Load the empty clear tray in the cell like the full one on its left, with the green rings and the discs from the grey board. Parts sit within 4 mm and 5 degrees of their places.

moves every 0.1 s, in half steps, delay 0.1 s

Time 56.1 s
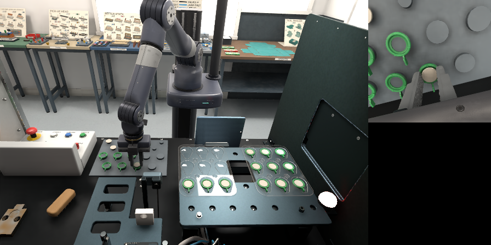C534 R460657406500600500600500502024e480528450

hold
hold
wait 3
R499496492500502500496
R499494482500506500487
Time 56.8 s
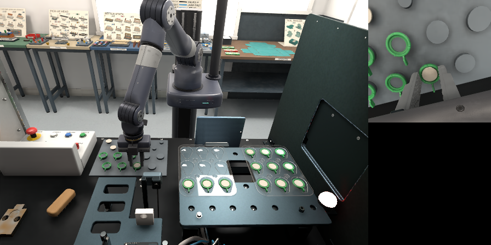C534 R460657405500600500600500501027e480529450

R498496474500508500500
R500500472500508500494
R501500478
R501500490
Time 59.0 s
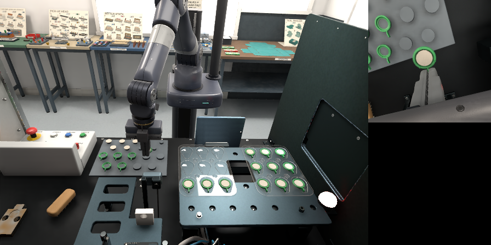C534 R473631393500600500600500498001e492517455

R580444471
R586458468
R592470466500498498500
R596486466
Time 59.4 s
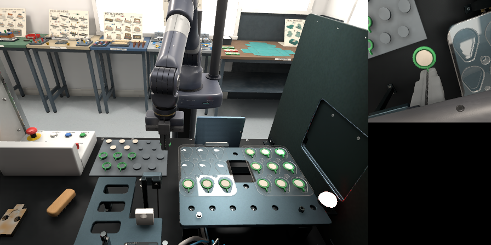C534 R493618385499600500600501499001e504514456

R594496466500498500500
R596502466500498500500
R596504466
R594504466500498498500
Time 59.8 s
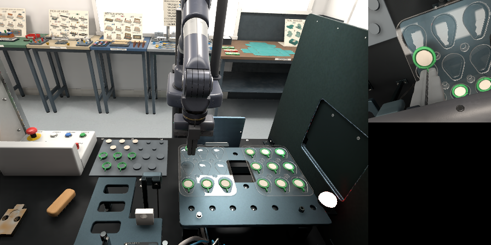C534 R511617378499600500600501501001e512517452

R590502466
R571502475
R549502485
R526500492
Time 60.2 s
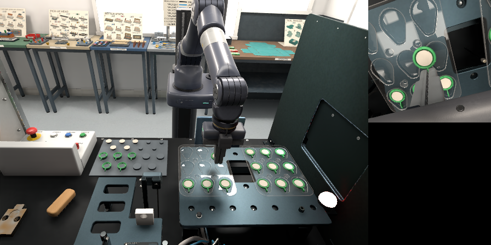C534 R531619371500600500600500501001e522525447

hold
hold
hold
hold
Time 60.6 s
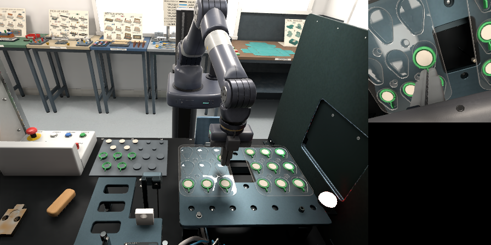C534 R534619370500600500600500501001e522526446

R498514500
R498530500
R498534502500498500500
R498526502
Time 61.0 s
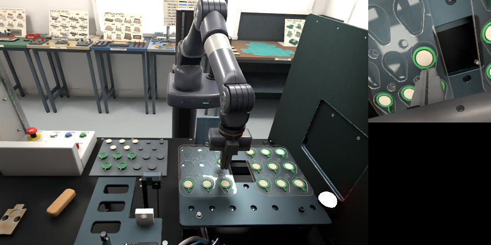C534 R533624369500600500600500502001e522528445

R498518502
R498512502
hold
hold
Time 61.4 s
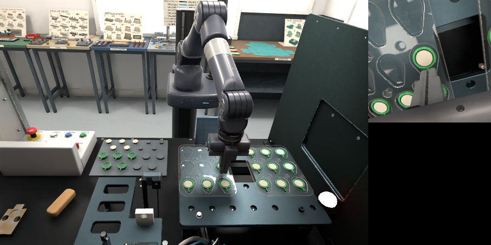C534 R533627370500600500600500502001e522529444

hold
hold
R498498502500500500512
R498496502
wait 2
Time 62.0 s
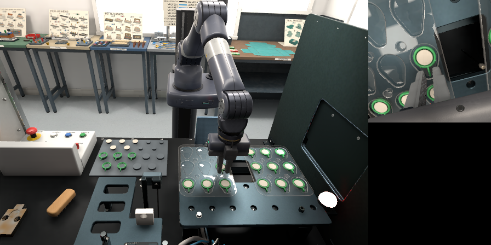C534 R533627370500600500600500502013e522529444

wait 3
R493482509500500500522
R481466519
R456464539
R436474556
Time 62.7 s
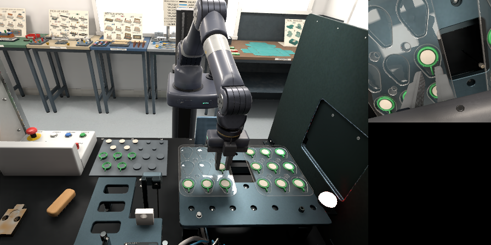C534 R531622372500600500600500502028e520523448

R424484567
R421494571
R421498571
R419500572
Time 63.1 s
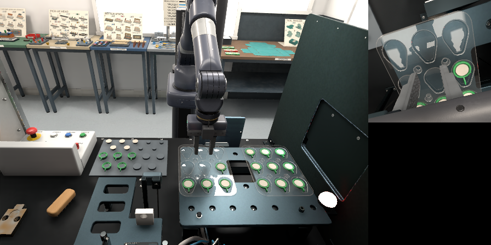C534 R514620387500600500600500502035e512512458

R421500571
R419502572
R421504571
R421510571
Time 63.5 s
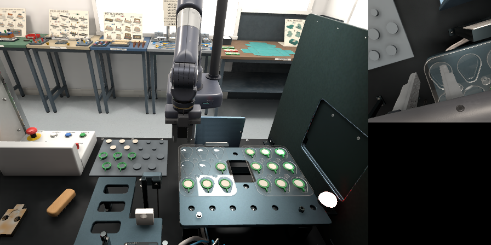C534 R497620402500600500600500502035e504505467

R422520569
R424528567
R426536567
R426542565
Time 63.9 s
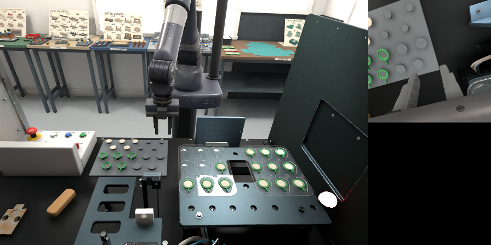C534 R483624415500600500600500502035e498503470

R428546565500502502500
R430548563
R430550563
R430552561
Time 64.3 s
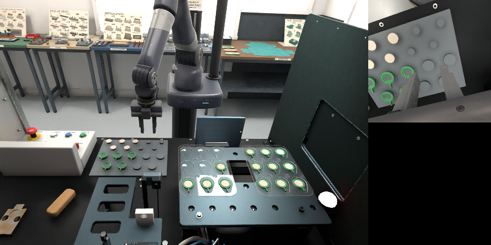C534 R466635430500600500600500502035e485506471

R436558558
R443564552
R464558534
R481546517
